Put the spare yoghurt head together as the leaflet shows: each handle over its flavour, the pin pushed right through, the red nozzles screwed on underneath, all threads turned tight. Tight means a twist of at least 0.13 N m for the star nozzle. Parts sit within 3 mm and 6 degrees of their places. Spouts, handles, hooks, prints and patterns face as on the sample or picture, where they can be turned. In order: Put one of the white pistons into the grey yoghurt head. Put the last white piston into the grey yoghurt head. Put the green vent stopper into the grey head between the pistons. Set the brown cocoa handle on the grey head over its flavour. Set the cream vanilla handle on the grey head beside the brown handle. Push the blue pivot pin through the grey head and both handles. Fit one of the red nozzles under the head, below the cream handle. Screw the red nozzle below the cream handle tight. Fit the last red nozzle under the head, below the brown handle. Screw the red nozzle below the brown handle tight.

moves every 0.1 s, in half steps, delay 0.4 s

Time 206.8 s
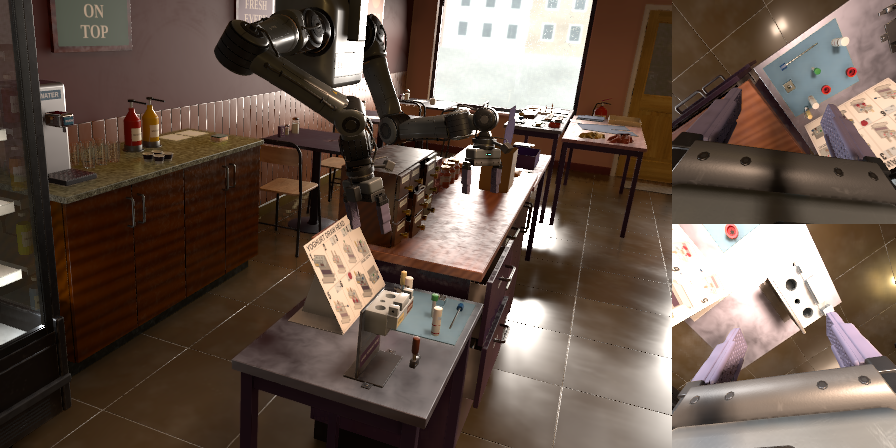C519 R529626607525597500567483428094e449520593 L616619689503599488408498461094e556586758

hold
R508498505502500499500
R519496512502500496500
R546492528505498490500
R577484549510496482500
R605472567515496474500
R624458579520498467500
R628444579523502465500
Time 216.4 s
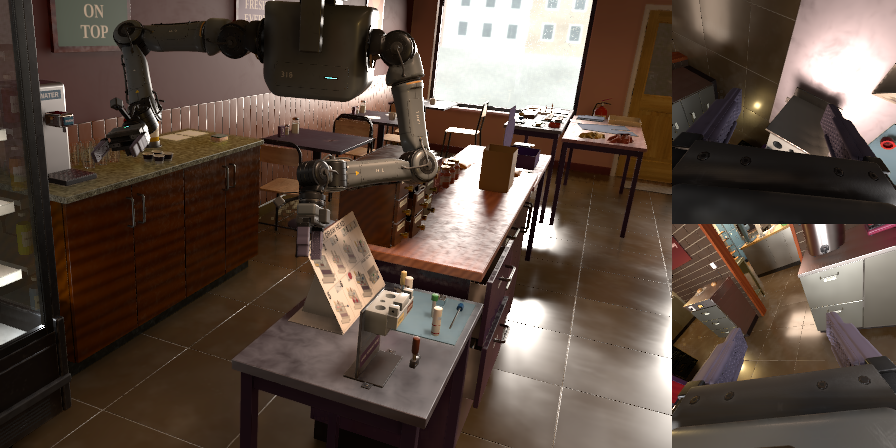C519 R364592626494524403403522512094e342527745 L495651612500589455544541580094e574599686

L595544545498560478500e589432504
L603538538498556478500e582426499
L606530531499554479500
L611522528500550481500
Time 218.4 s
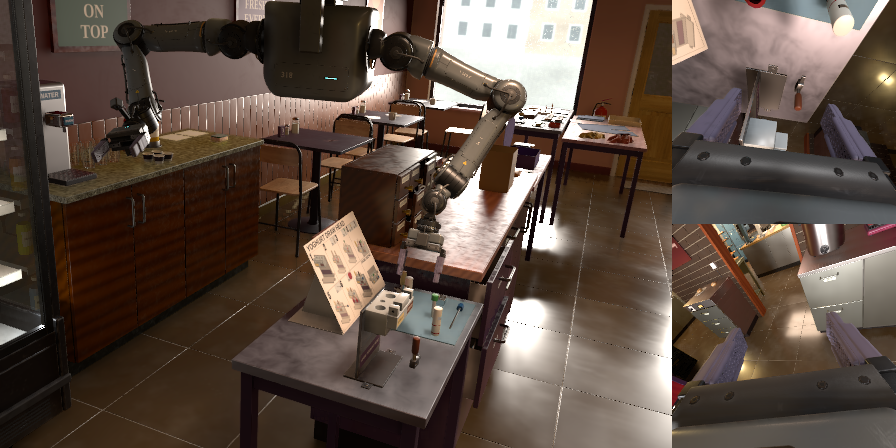C519 R364592626494524403403522512094e342527745 L569671640486591462594500465094e624549687

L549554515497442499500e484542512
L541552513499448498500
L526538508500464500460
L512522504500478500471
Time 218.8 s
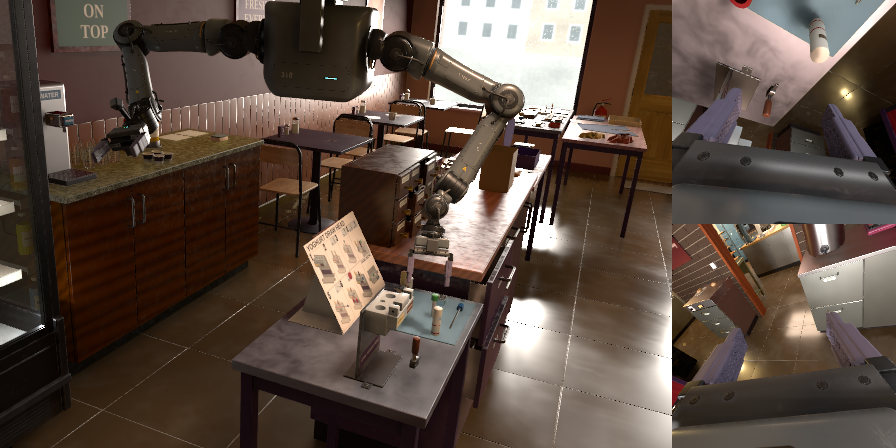C519 R364592626494524403403522512094e342527745 L579679643500591459600500500094e623555691

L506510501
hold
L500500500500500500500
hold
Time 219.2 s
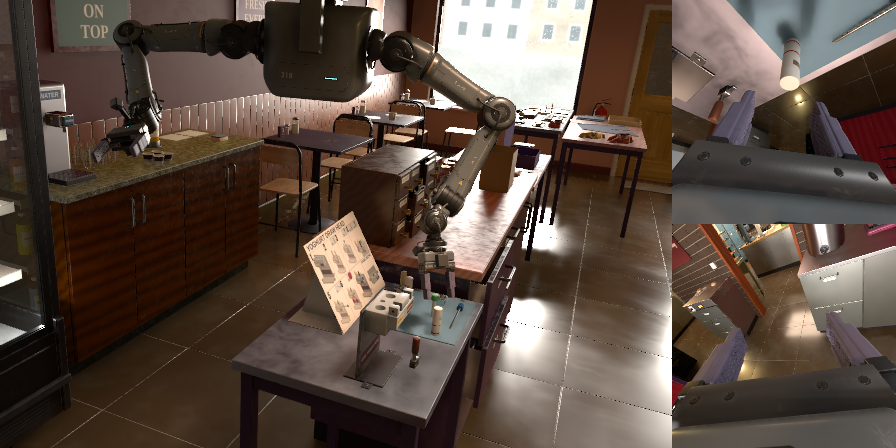C519 R364592626494524403403522512094e342527745 L586689645514591461594500535044e619563693

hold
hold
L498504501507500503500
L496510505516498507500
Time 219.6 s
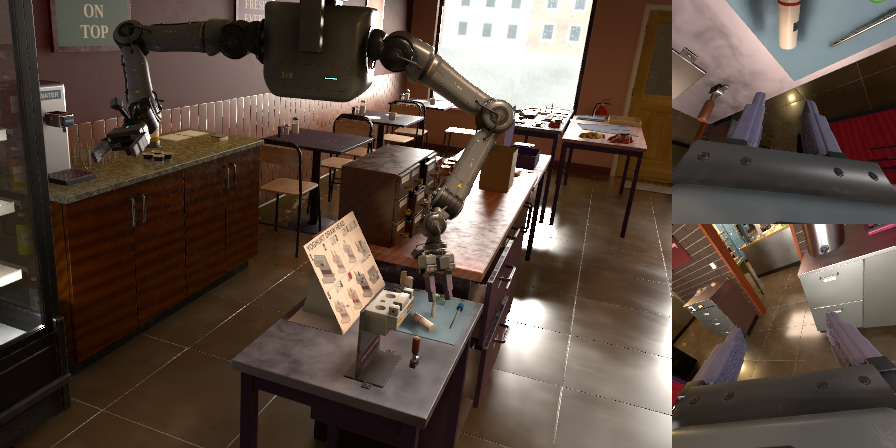C519 R364592626494524403403522512094e342527745 L587689645515591461593500536043e619563693

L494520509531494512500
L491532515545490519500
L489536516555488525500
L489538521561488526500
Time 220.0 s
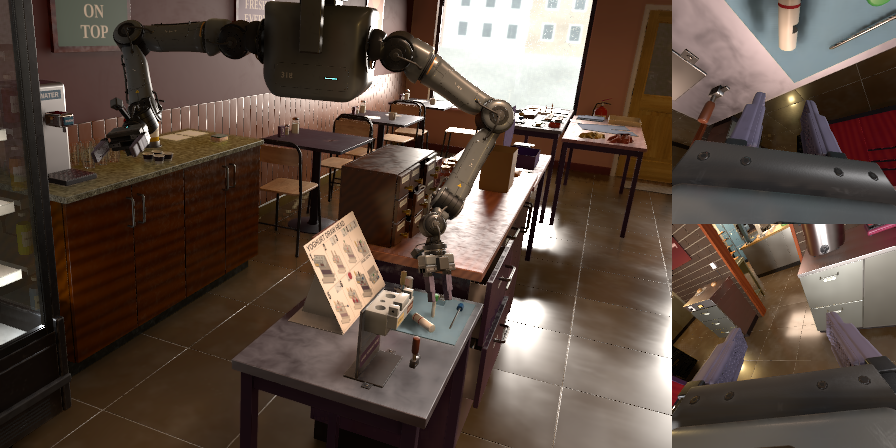C519 R364592626494524403403522512094e342527745 L586690645513592464593500536043e619563692

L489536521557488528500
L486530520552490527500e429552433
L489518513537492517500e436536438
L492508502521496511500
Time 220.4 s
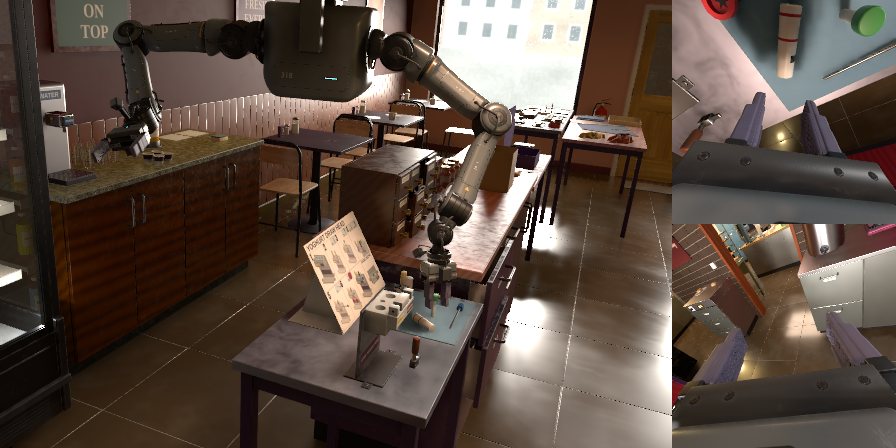C519 R364592626494524403403522512094e342527745 L584697648500600499591500543043e613570685

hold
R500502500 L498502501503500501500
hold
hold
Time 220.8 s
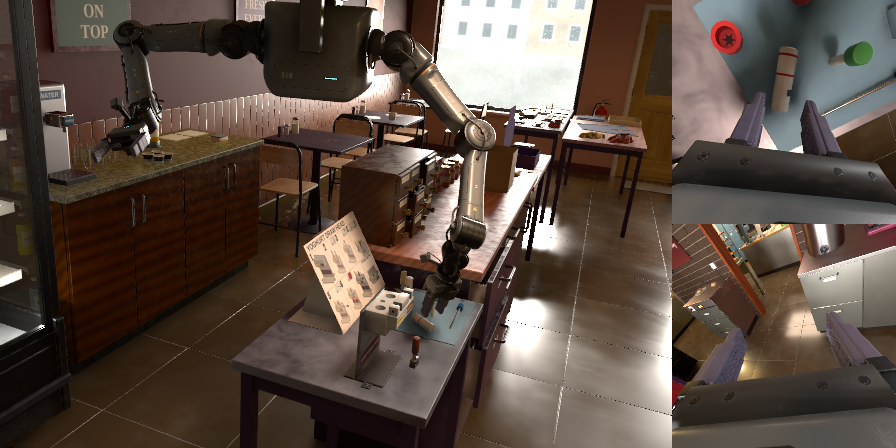C519 R364592626494524403403522512094e342527745 L582703652483594530587500549043e600579674

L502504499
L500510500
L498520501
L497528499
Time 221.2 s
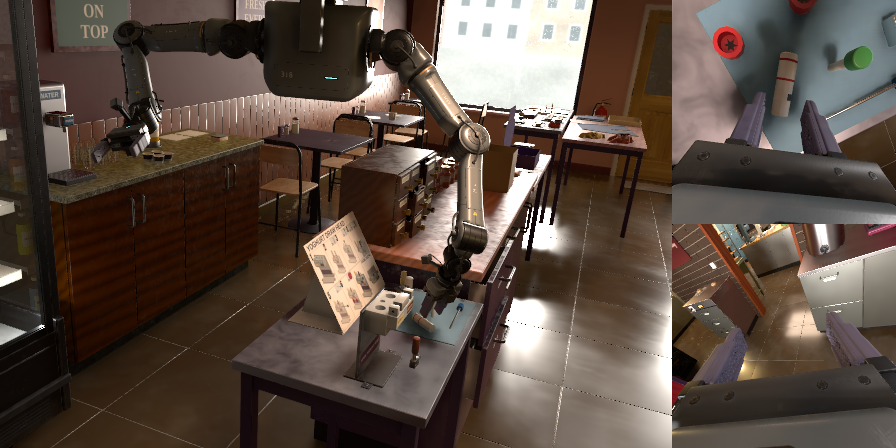C519 R364592626494524403403522512094e342527745 L582703652482593533587500549043e599579673

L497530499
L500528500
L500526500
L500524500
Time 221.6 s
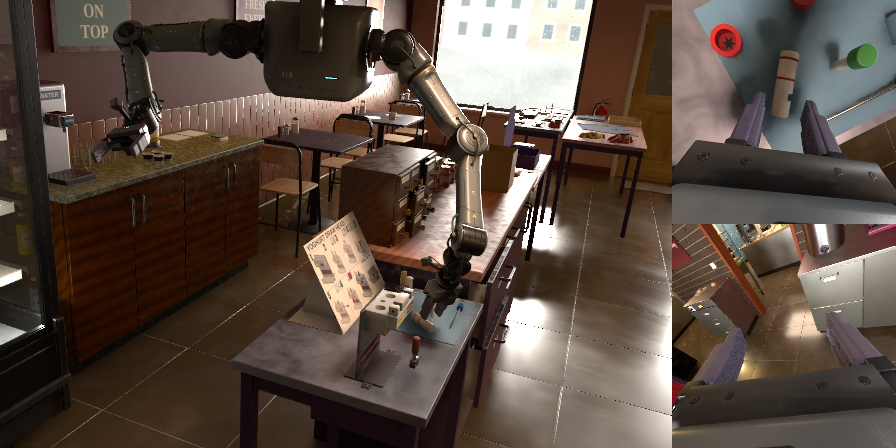C519 R364592626494524403403522512094e342527745 L582706652482593533587500549043e594582671

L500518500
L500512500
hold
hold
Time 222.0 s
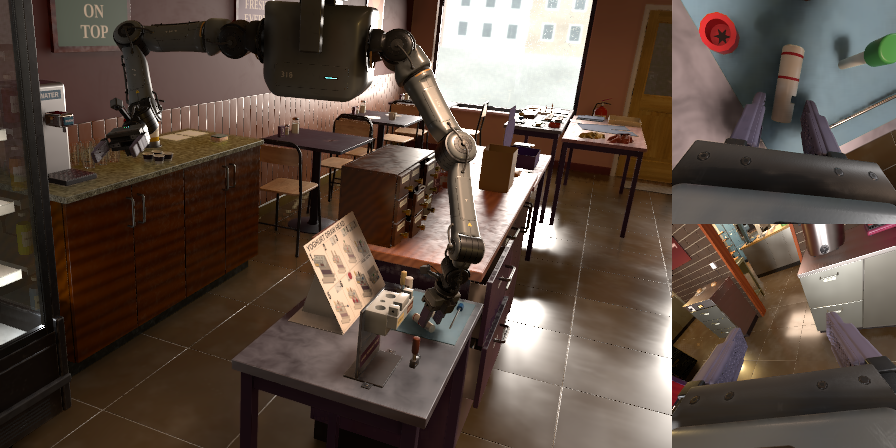C519 R364592626494524403403522512094e342527745 L581713652482593533587500549043e586586668

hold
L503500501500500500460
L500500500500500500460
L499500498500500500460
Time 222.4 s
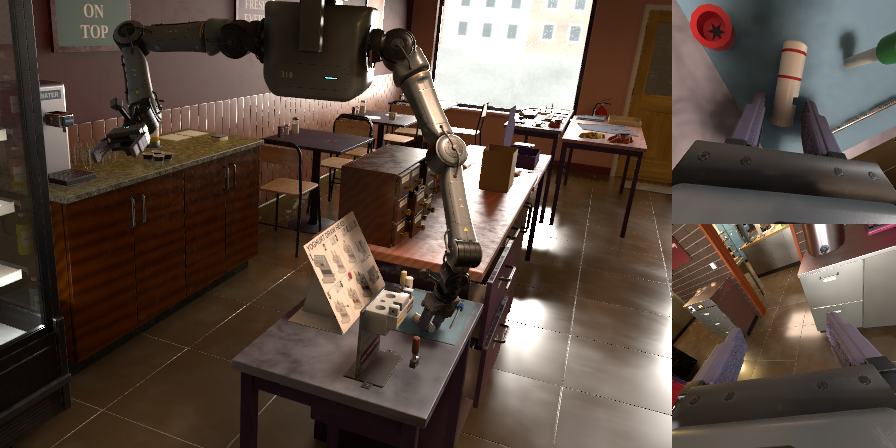C519 R364592626494524403403522512094e342527745 L581715652482593533587500549043e583587667

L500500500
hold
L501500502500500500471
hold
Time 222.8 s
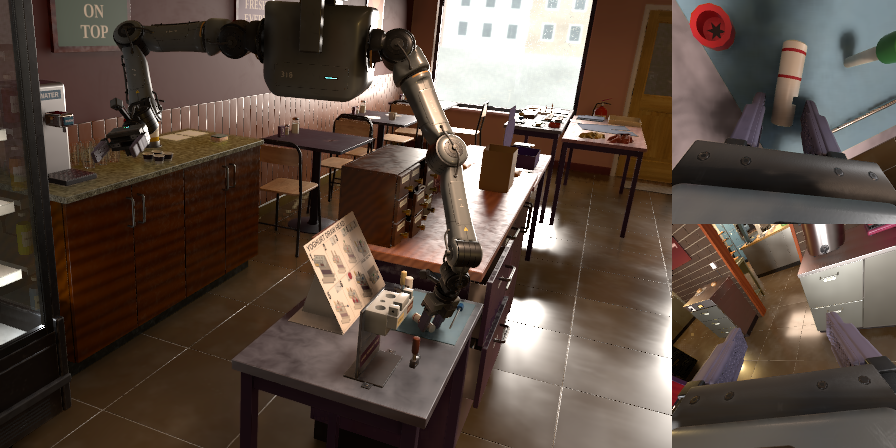C519 R364592626494524403403522512094e342527745 L582715652482593533587500549036e582587667

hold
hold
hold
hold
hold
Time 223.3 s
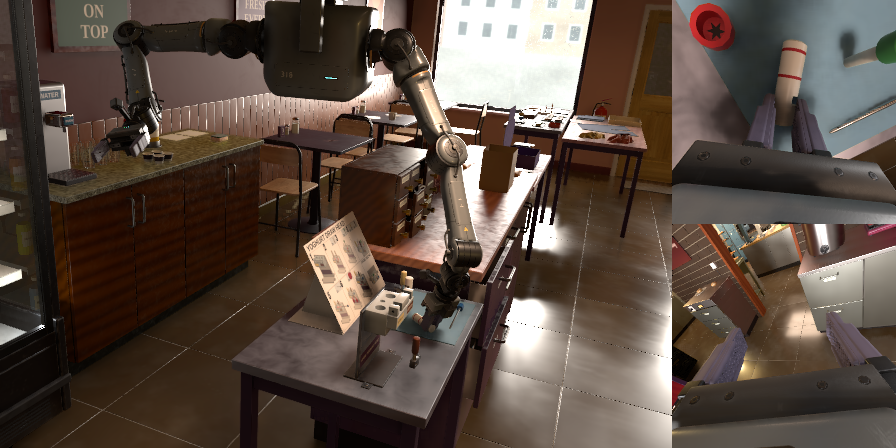C519 R364592626494524403403522512094e342527745 L582715652482593533587500549024e583587667

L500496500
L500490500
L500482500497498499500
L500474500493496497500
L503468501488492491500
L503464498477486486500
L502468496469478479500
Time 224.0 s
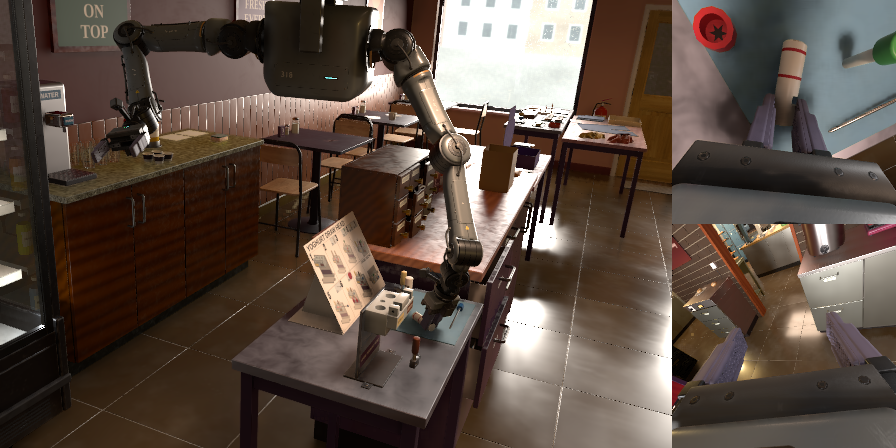C519 R364592626494524403403522512094e342527745 L581712652482593531587500550024e588586670

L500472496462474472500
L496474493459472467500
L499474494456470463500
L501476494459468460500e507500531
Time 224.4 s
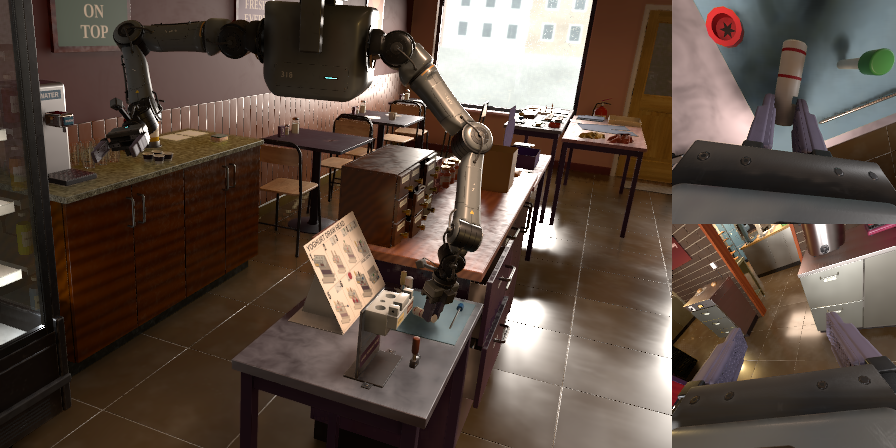C519 R364592626494524403403522512094e342527745 L583705652491598515581499559024e606577683

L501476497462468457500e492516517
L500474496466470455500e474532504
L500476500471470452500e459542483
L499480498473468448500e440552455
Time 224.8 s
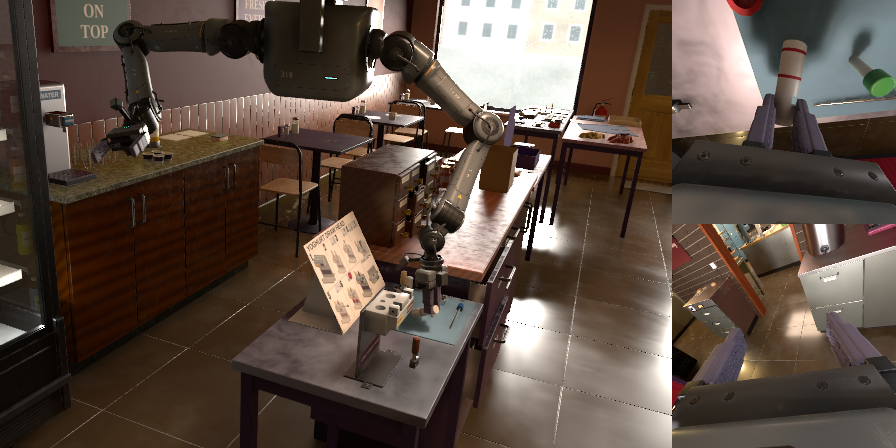C519 R364592626494524403403522512094e342527745 L583699651519597484565500576024e612573693

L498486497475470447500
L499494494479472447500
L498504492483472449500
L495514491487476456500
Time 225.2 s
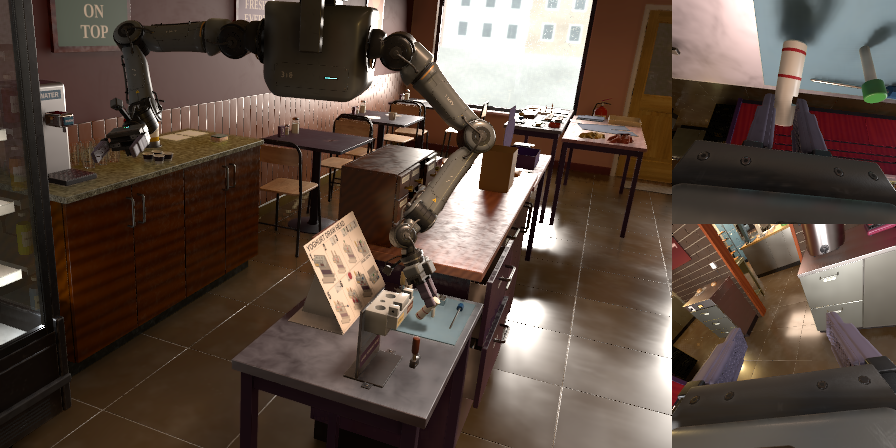C519 R364592626494524403403522512094e342527745 L583694651561575472541500591024e604581690

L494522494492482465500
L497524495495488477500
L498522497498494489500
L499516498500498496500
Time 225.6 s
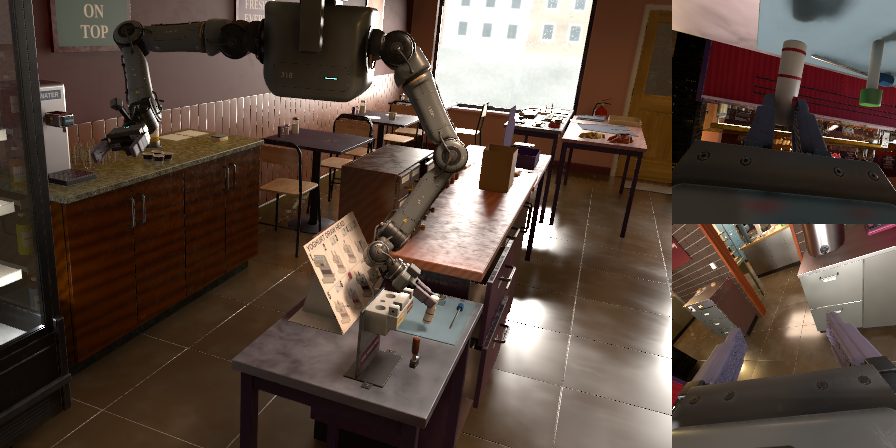C519 R364592626494524403403522512094e342527745 L583695650585548479524500597024e582594682

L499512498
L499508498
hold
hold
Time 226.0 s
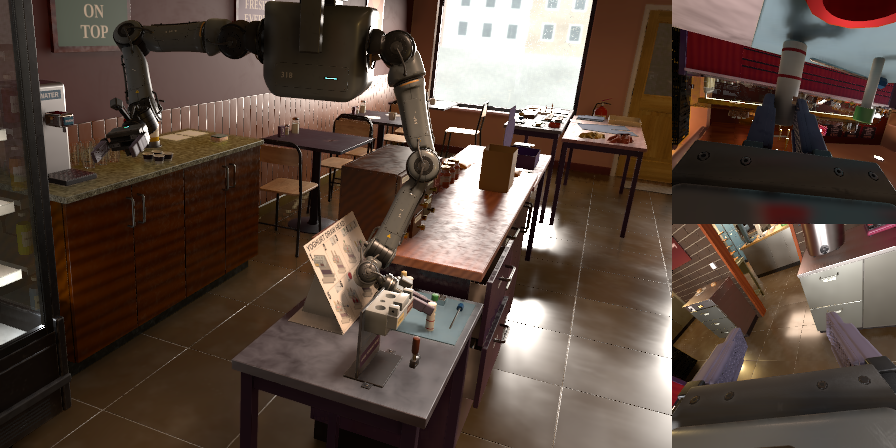C519 R364592626494524403403522512094e342527745 L583699650591537484518500598024e568600683

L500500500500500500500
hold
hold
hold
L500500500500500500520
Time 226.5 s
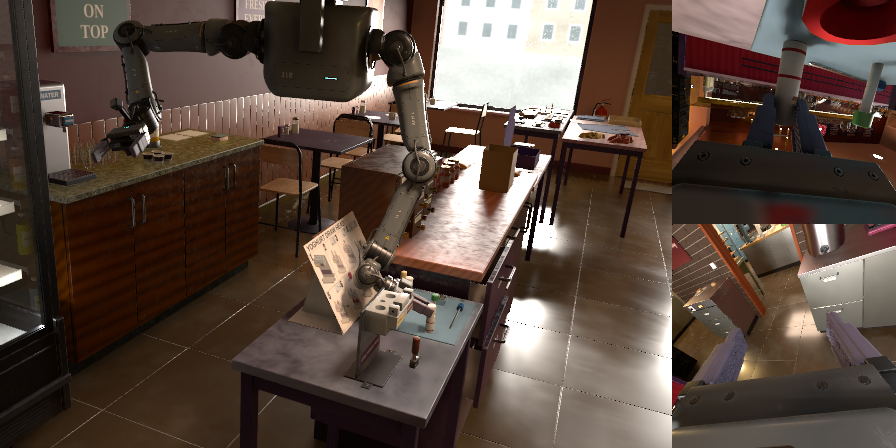C519 R364592626494524403403522512094e342527745 L583700650591537484517500598024e566601683

hold
hold
hold
hold
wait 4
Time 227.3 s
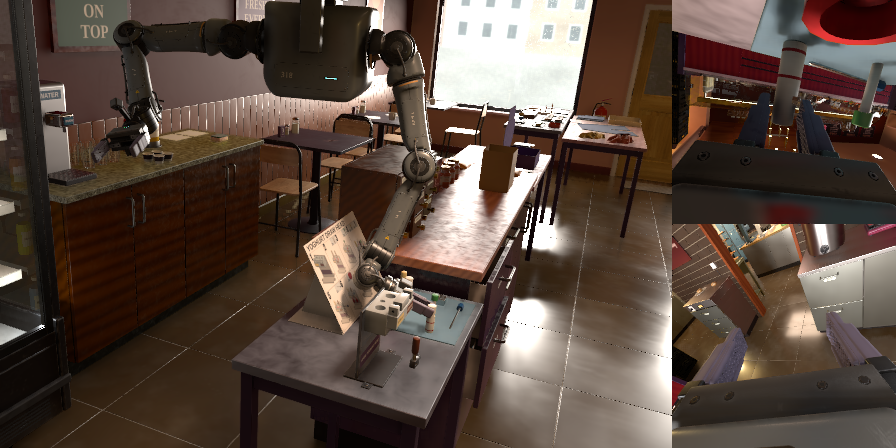C519 R364592626494524403403522512094e342527745 L583700650591537484517500598044e566601683

hold
L501500497500504504500
L501498497502510511500
L503492498506518522500
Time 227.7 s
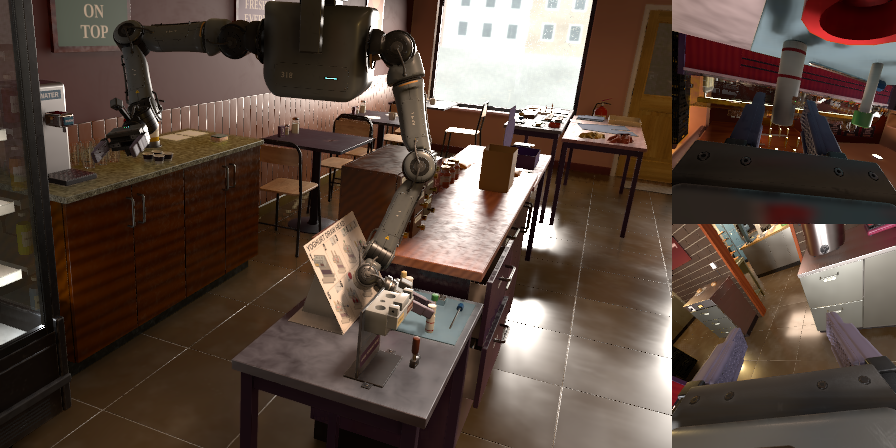C519 R364592626494524403403522512094e342527745 L583700650591537484517500598044e566601683

L503486498508524533500
L504480500512530539500
L503476501518536545500
L503474501524538546500
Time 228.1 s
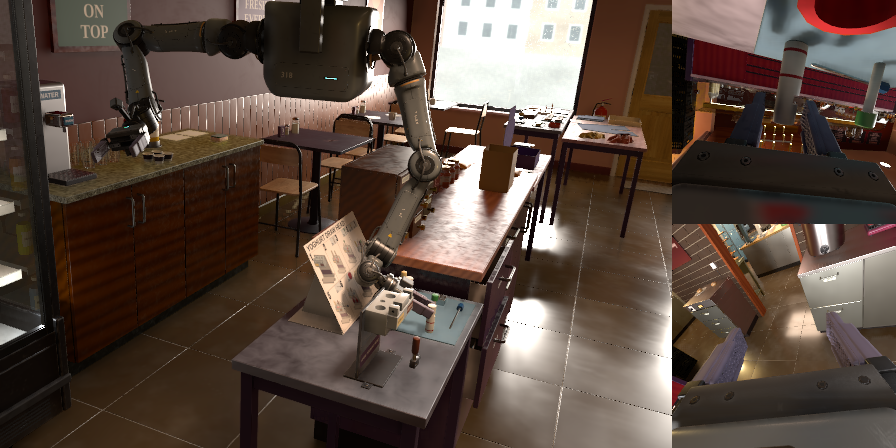C519 R364592626494524403403522512094e342527745 L583699649584549476527500596044e576597683

L501474497524536544500e600420537
L498476497524534539500e579426529
L498480497522528531500
L500486500515520521500
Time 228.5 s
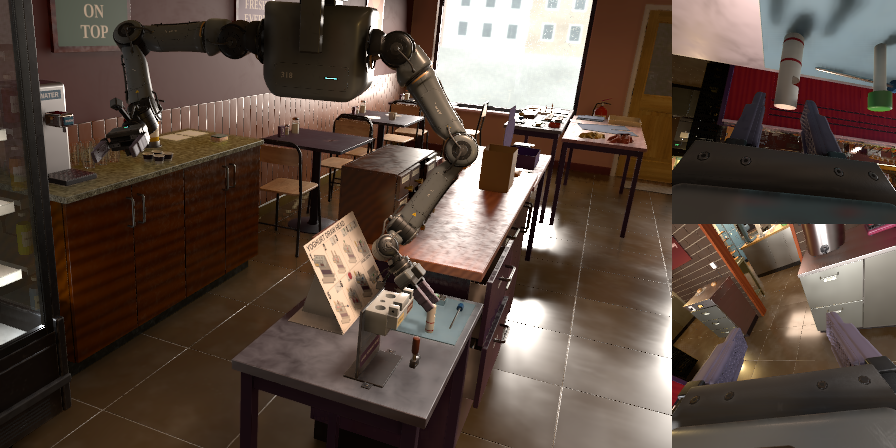C519 R364592626494524403403522512094e342527745 L583694649559574468549499587044e602583686

L498492501510512513500
L500498500506504506500
L500500500
hold
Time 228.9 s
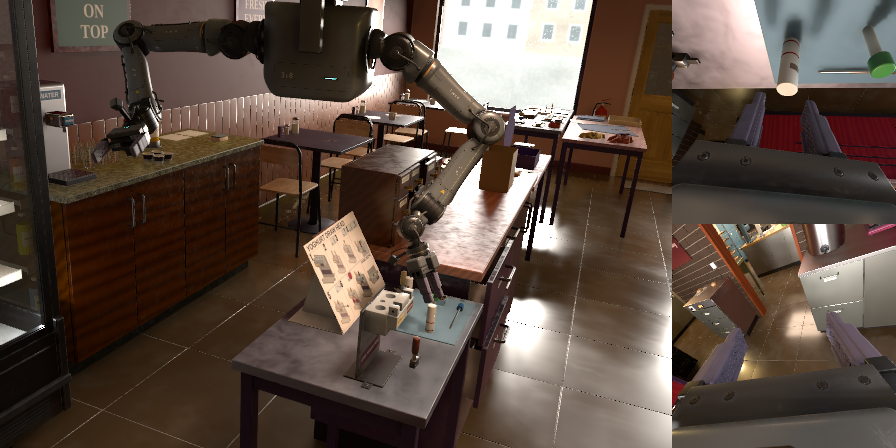C519 R364592626494524403403522512094e342527745 L583689649532590471567500574044e615569690

L500500500
L500502500
L500512500
L500524500
L500538500
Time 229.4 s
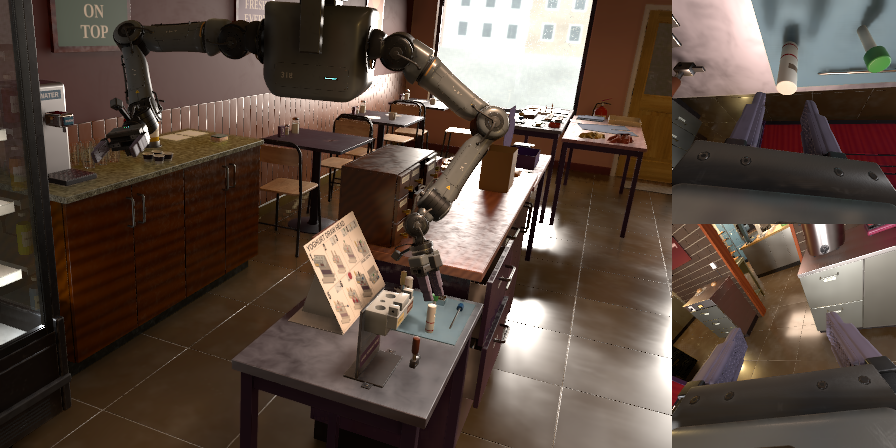C519 R364592626494524403403522512094e342527745 L583689649530591472568500574044e616568690

L501546502
L498538501
L500524500
L502512499
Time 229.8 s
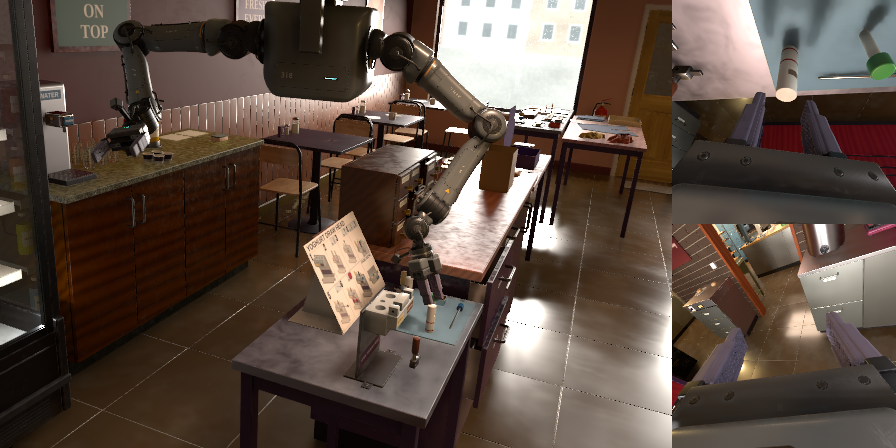C519 R364592626494524403403522512094e342527745 L583696649530591472568500574044e613572691

hold
hold
L500498500500500500460
L500498500500500500460
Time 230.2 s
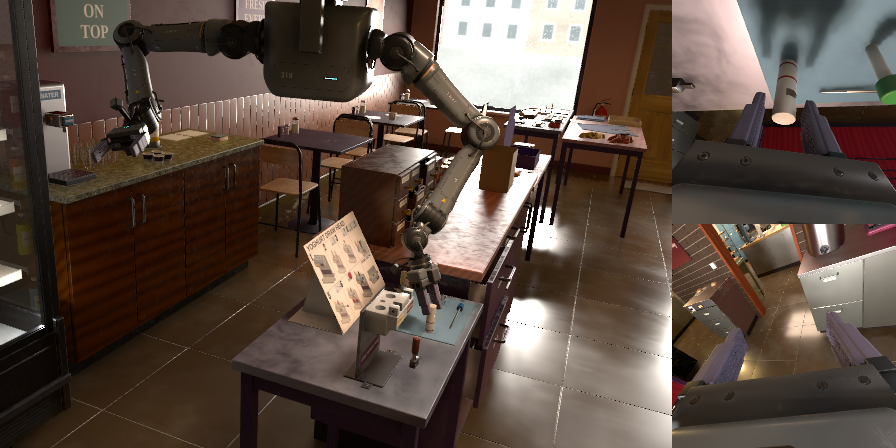C519 R364592626494524403403522512094e342527745 L583701649530591472568500574044e610576691

L500500500500500500460
hold
hold
L500500500500500500464
hold
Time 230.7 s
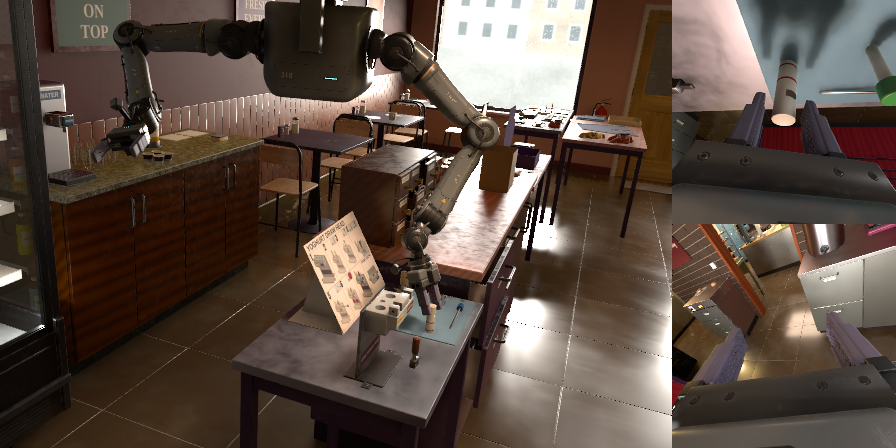C519 R364592626494524403403522512094e342527745 L583701649530591472568500574044e610576691

hold
hold
hold
hold
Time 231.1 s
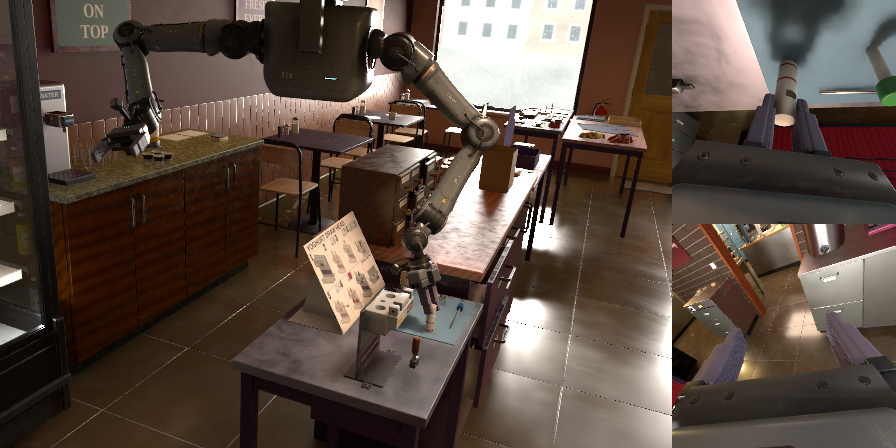C519 R364592626494524403403522512094e342527745 L583701649530591472568500574024e610576691

hold
L500496500
L500490500
L502476499
L503462498
L506444491500502500500
L509424485500506500500e537442487
L510408470500514500500e541426479
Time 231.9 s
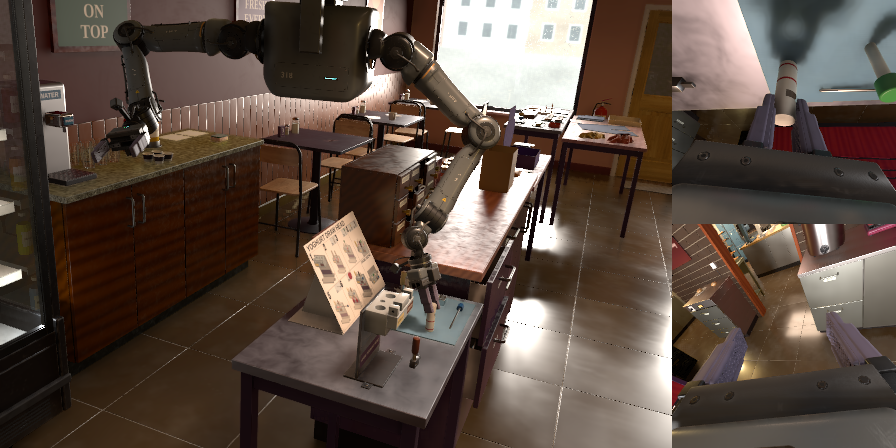C519 R364592626494524403403522512094e342527745 L583698649530591472568500574024e611574691

L507400458500524500500
L493398446500534500500
L482400436500542500500
L469408427500544500500
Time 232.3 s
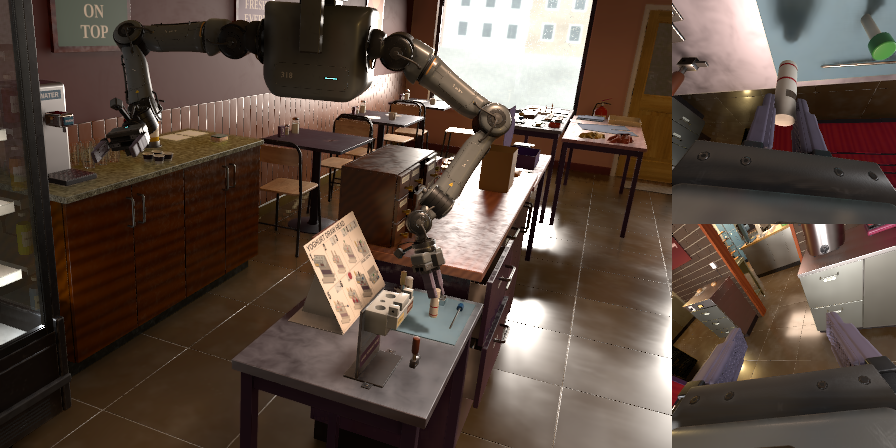C519 R364592626494524403403522512094e342527745 L585681645529591470572500570024e619561689

L459416422500546500500
L447426417500548500500
L441434414500548500500
L432444412500546500500
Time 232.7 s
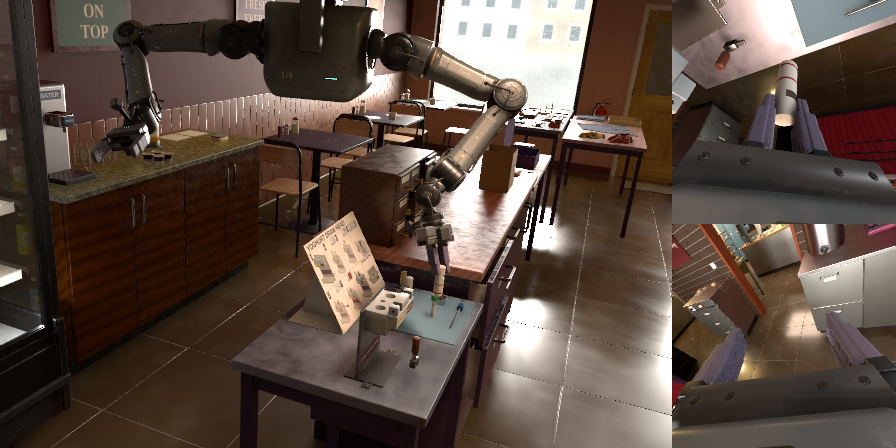C519 R364592626494524403403522512094e342527745 L581659632518591463589500545024e625546684

L427456411500546500500
L419470414500548500500e464548456
L415484416500546500500e454554448
L415506423500540500500e444562447
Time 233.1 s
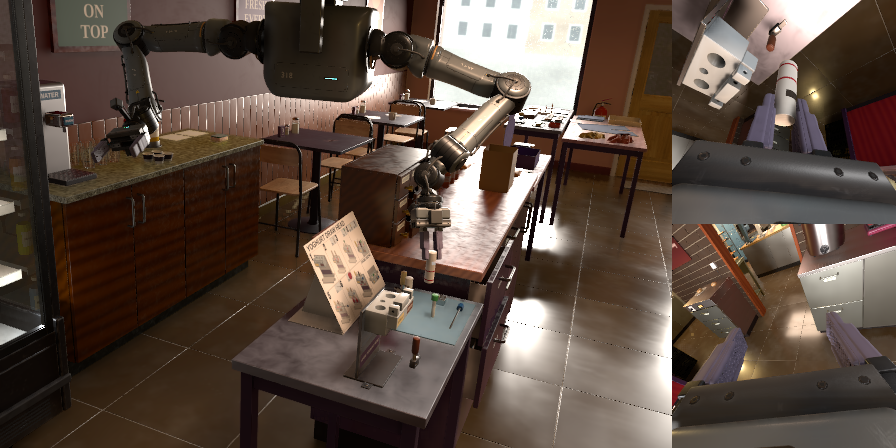C519 R364592626494524403403522512094e342527745 L568644613504591459600500510024e623545679

L419528437500534500500e440560452
L432540455498524501500
L451542469498514501500
L473534486
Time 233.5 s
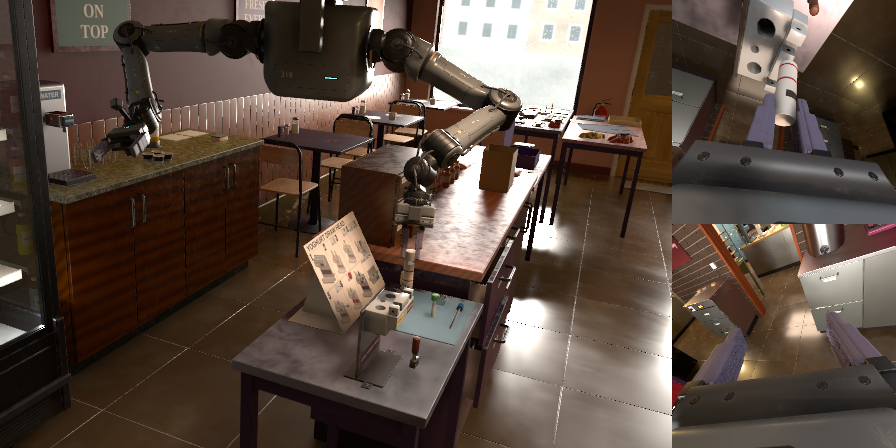C519 R364592626494524403403522512094e342527745 L547642593488591461596500472024e613558668

L486522497499502498500
L496510500
hold
L502500499
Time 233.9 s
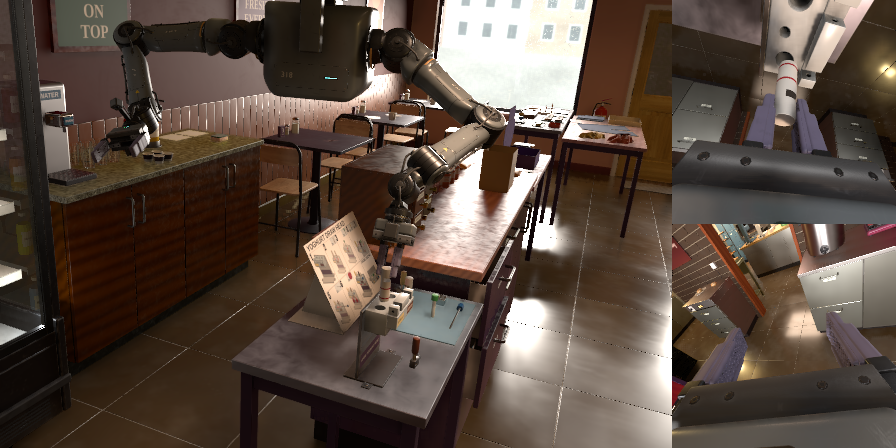C519 R364592626494524403403522512094e342527745 L538649587484591462593500463024e603567662

hold
hold
hold
L500502500
L500508500501498502500
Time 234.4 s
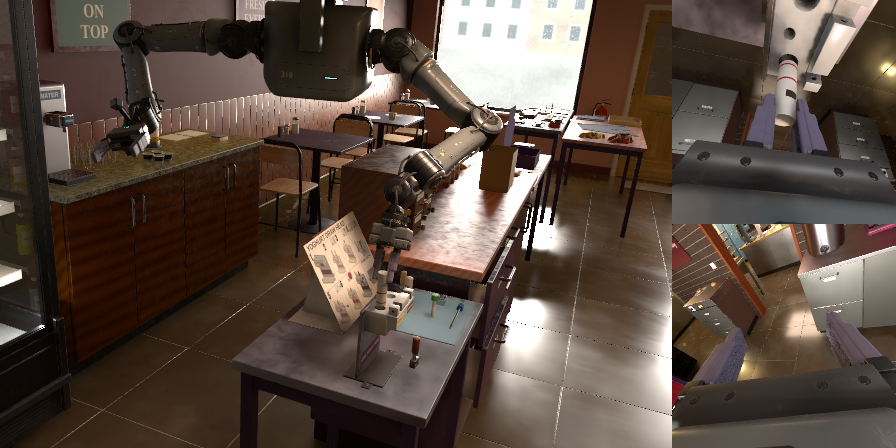C519 R364592626494524403403522512094e342527745 L537651587485591462593500462024e603567662

L501512502
L501514502
L501518502
L499524503
L500528504
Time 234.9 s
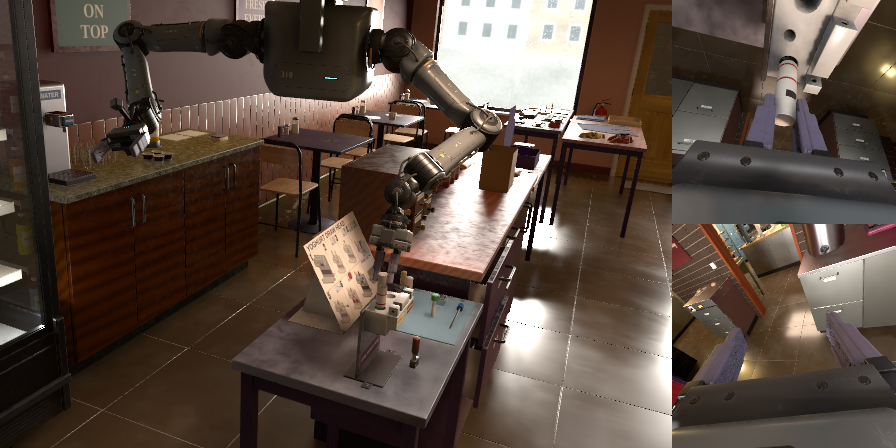C519 R364592626494524403403522512094e342527745 L537652587485591462593500463024e602568662

L501536506
L500544507
L501546509
L501544509
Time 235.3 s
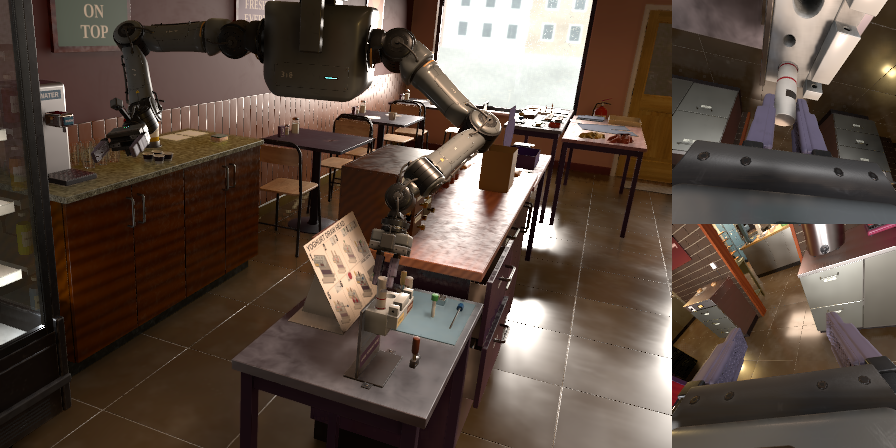C519 R364592626494524403403522512094e342527745 L537655587484591461593501463024e602569663

L501540509
L501538509
L502538511
L500536512
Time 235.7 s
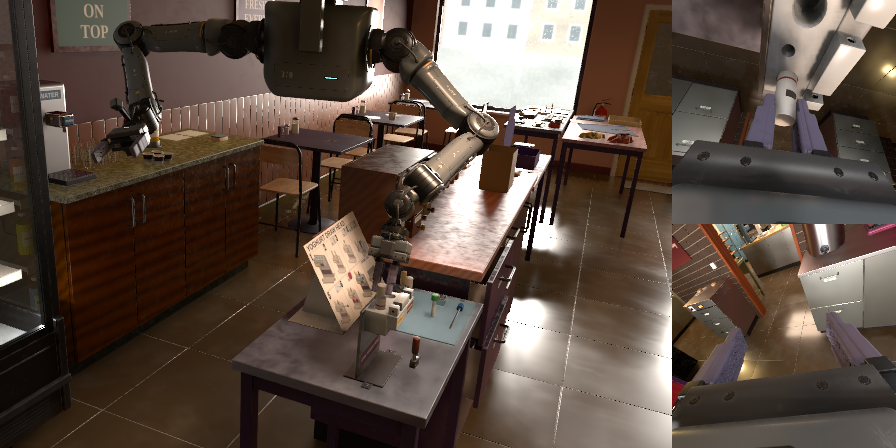C519 R364592625494524403403522512094e342527745 L537660587484591461593501463024e601571664

L500534512
L500532512
L500528512503500498500
L500530512
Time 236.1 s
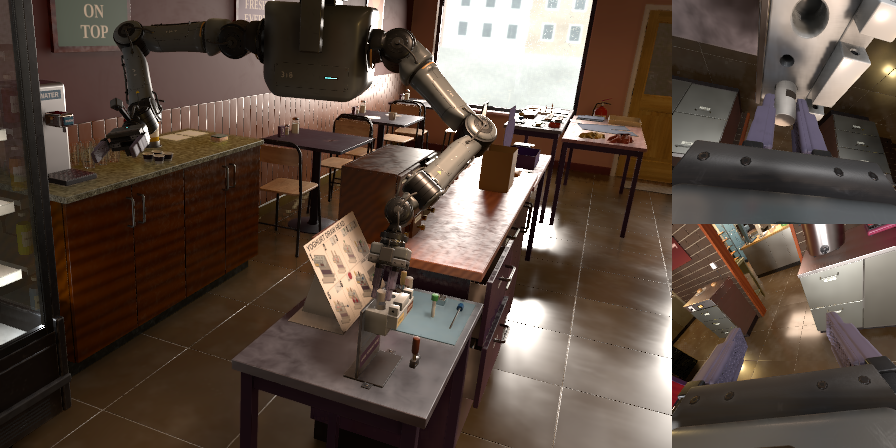C519 R364592625494524403403522512094e342527745 L537664587484590460593500463024e600573664

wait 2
L501516506
L501504502503500498510
L501500502
hold
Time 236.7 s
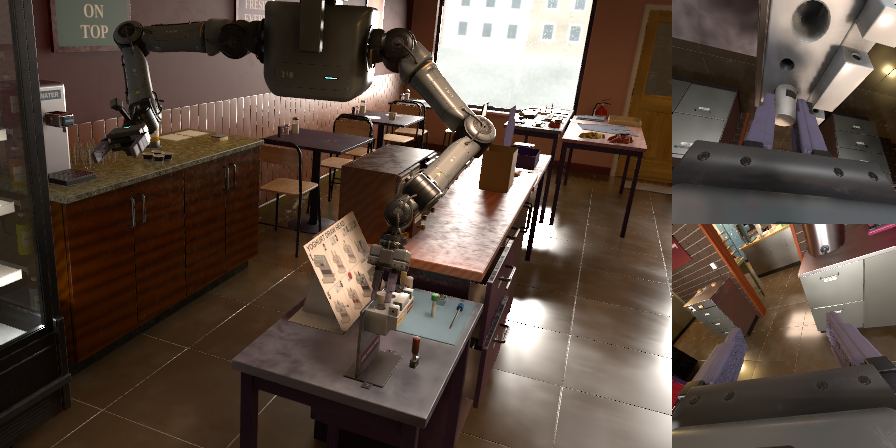C519 R364592625494524403403522512094e342527745 L537665587484590460593500464024e599573664

hold
hold
hold
hold
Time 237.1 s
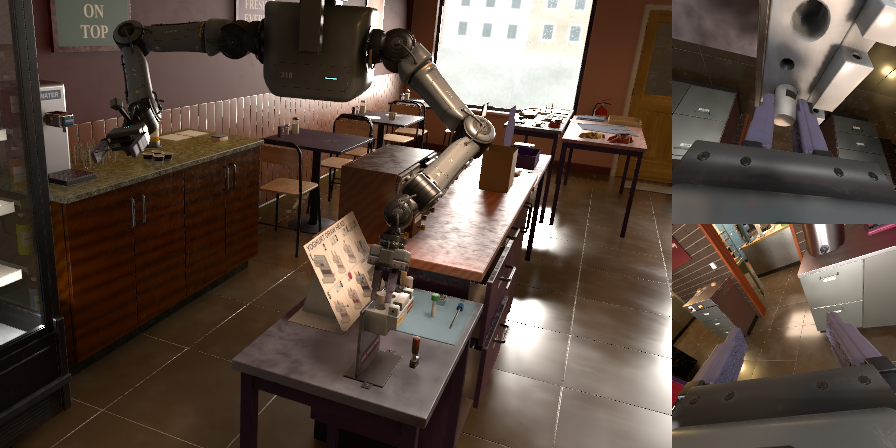C519 R364592626494524403403522512094e342527745 L537665587485591462593500464034e599573664

L500496500
L500490500
L503478505
L506468517500502500500e524478504
L511468538500510500500
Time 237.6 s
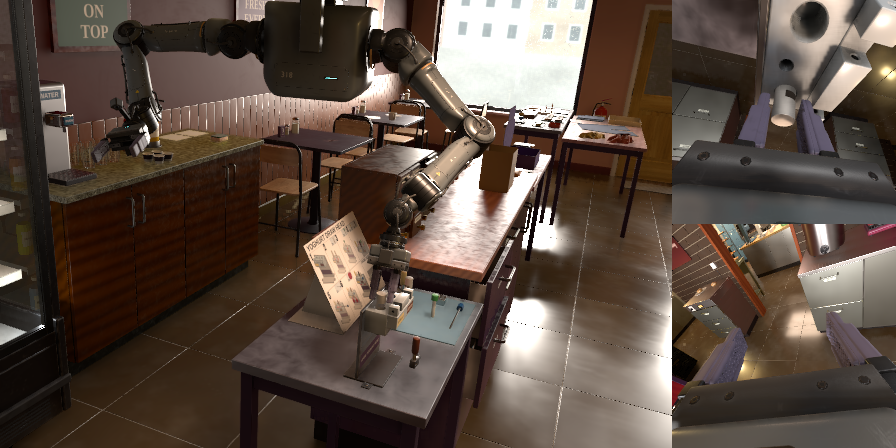C519 R364592626494524403403522512094e342527745 L537665587485591462593500464034e599573664

L516472556500518500500
L521486576500532500500
L524498586500548500500
L526508592502558499500
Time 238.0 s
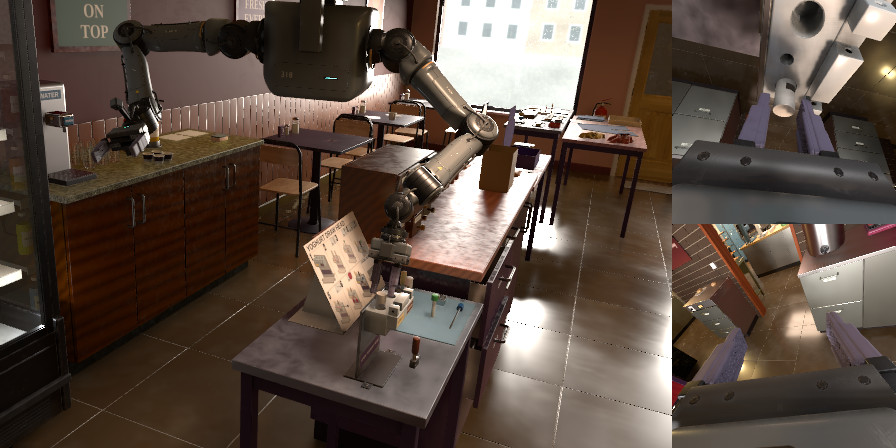C519 R364592626494524403403522512094e342527745 L538659590484591462592500462034e604569665

L525514590502564499500
L524516589501566502500
L525518590501566502510
L525520590500568500500
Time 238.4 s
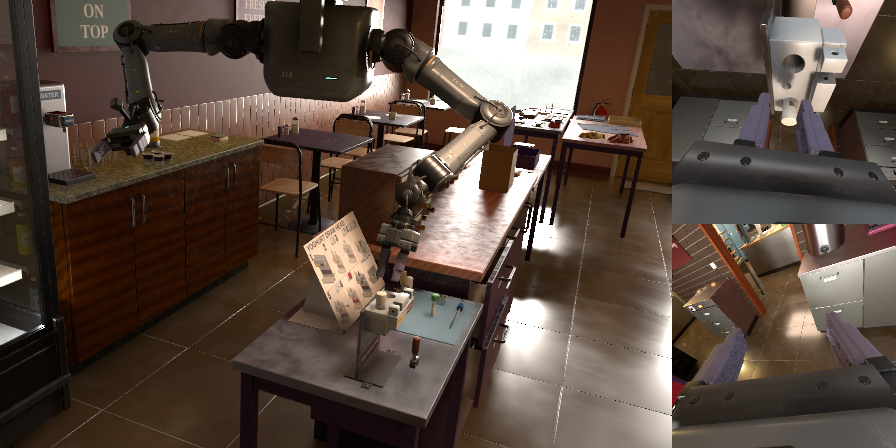C519 R364592626494524403403522512094e342527745 L543656607475591468578500437034e615558673

L524520589499568498500
L526522588501568497500
L527524589502568499500
L524524586500566500500
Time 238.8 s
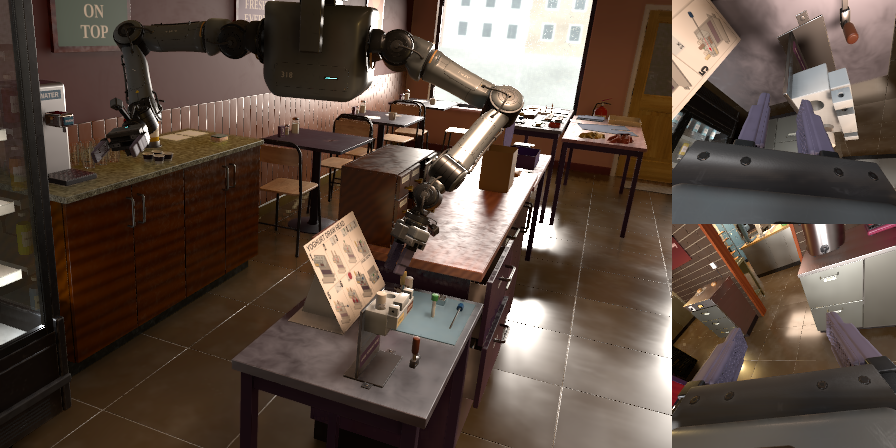C519 R364592626494524403403522512094e342527745 L549661630461591488530500405034e621550677

L526524588500566500500
L527526587499568498500
L527528587499568498500
L526528588499566498500
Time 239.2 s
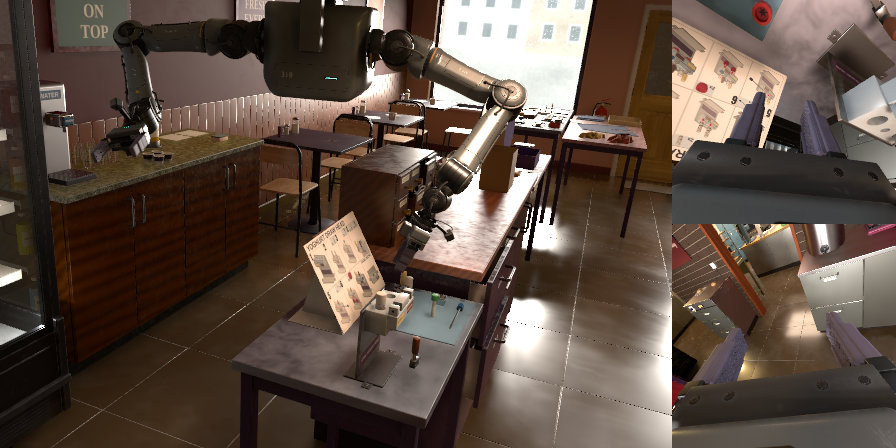C519 R364592626494524403403522512094e342527745 L554665647461592506485500401044e622549679

L526530585499566498500
L525532583500568500500
L527536582500568500500e487526494
L526540580499562498500
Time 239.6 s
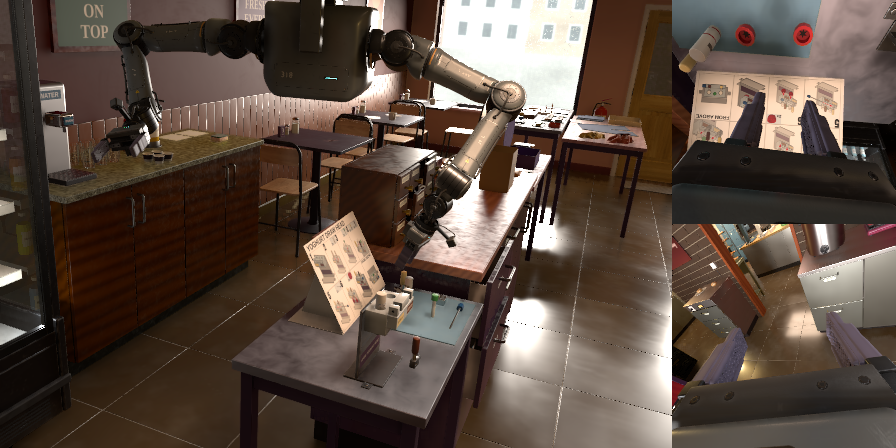C519 R364592626494524403403522512094e342527745 L561672669471592526433499426044e621551679

L524544574499556498500
L519544566500546500500
L516540549500532500500
L512528530499518498500
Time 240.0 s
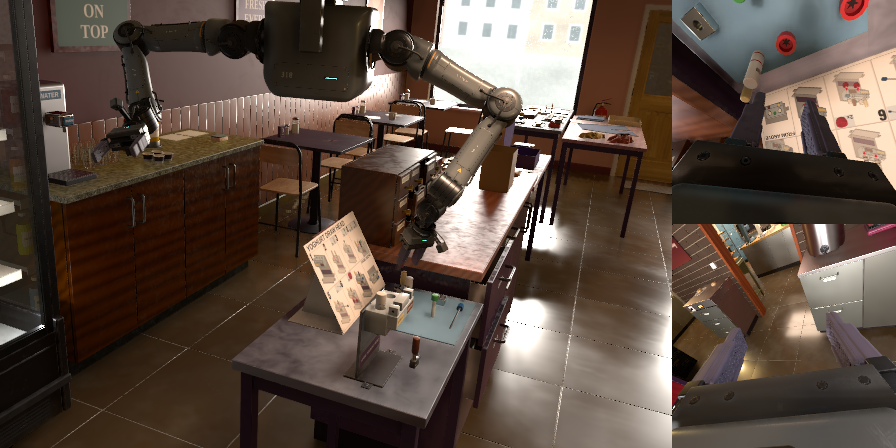C519 R364592626494524403403522512094e342527745 L567679686485592535407499463044e619556679

L506518517499508498500
hold
L500502500
hold
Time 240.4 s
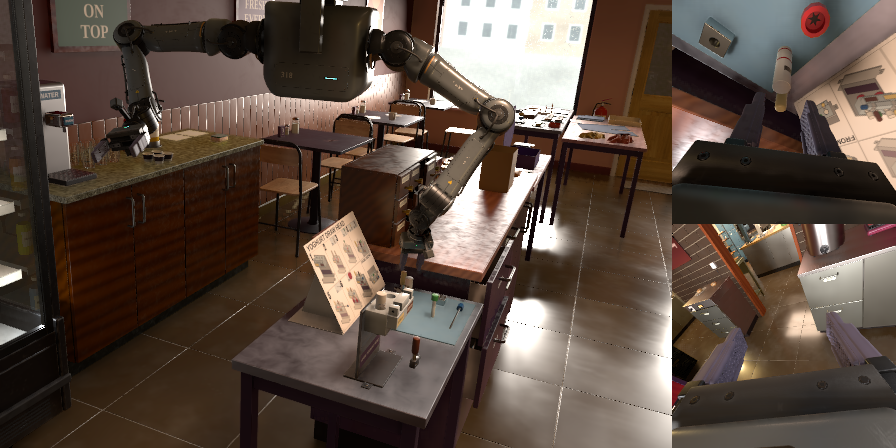C519 R364592626494524403403522512094e342527745 L571688699497592538400500493044e616563680

hold
L498512501
L497524499
L497538499
